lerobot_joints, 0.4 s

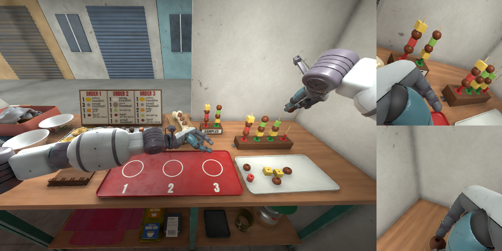R joints 125 59 -83 108 49 -93 124, 829 -360 259, 47 18 -87, 36 -93 0, 9, tips 21 38 152, 23 79 154, 9 55 79. L joints 95 56 -79 120 48 -22 100, 680 -5 106, -7 -89 -44, -100 6 3, 16, tips 21 -32 153, 23 -83 155, 8 -54 92. Torso joints 380. Base. Head 10 34. Camera 240 15 509, 82 14 -56, 17 -98 0
{"right_j1.pos": 125.4, "right_j2.pos": 59.2, "right_j3.pos": -83.2, "right_j4.pos": 108.1, "right_j5.pos": 49.1, "right_j6.pos": -92.9, "right_j7.pos": 123.8, "right_grip.pos": 8, "right_thumb_x.pos": 21.2, "right_thumb_y.pos": 37.7, "right_thumb_z.pos": 152.4, "right_index_x.pos": 23.3, "right_index_y.pos": 79.4, "right_index_z.pos": 154.1, "right_middle_x.pos": 9.0, "right_middle_y.pos": 55.5, "right_middle_z.pos": 78.8, "left_j1.pos": 94.7, "left_j2.pos": 55.9, "left_j3.pos": -78.6, "left_j4.pos": 120.4, "left_j5.pos": 48.0, "left_j6.pos": -21.7, "left_j7.pos": 100.5, "left_grip.pos": 13, "left_thumb_x.pos": 21.2, "left_thumb_y.pos": -32.4, "left_thumb_z.pos": 153.4, "left_index_x.pos": 22.6, "left_index_y.pos": -83.3, "left_index_z.pos": 155.3, "left_middle_x.pos": 8.1, "left_middle_y.pos": -54.0, "left_middle_z.pos": 92.2, "t1.pos": 380.1, "forward.pos": 0.0, "left.pos": 0.0, "turn_left.pos": 0.0, "pan.pos": 9.9, "tilt.pos": 33.9}

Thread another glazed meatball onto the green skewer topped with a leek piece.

{"right_j1.pos": 125.0, "right_j2.pos": 57.8, "right_j3.pos": -83.1, "right_j4.pos": 106.3, "right_j5.pos": 48.6, "right_j6.pos": -92.4, "right_j7.pos": 123.5, "right_grip.pos": 0, "right_thumb_x.pos": 22.9, "right_thumb_y.pos": 45.9, "right_thumb_z.pos": 150.5, "right_index_x.pos": 24.1, "right_index_y.pos": 72.2, "right_index_z.pos": 152.4, "right_middle_x.pos": 9.0, "right_middle_y.pos": 54.7, "right_middle_z.pos": 79.3, "left_j1.pos": 94.7, "left_j2.pos": 55.9, "left_j3.pos": -78.6, "left_j4.pos": 120.4, "left_j5.pos": 48.1, "left_j6.pos": -21.7, "left_j7.pos": 100.4, "left_grip.pos": 13, "left_thumb_x.pos": 21.4, "left_thumb_y.pos": -32.5, "left_thumb_z.pos": 153.4, "left_index_x.pos": 22.9, "left_index_y.pos": -82.5, "left_index_z.pos": 155.2, "left_middle_x.pos": 8.5, "left_middle_y.pos": -54.1, "left_middle_z.pos": 91.9, "t1.pos": 380.1, "forward.pos": -0.2, "left.pos": 0.1, "turn_left.pos": 0.0, "pan.pos": 9.9, "tilt.pos": 33.9}
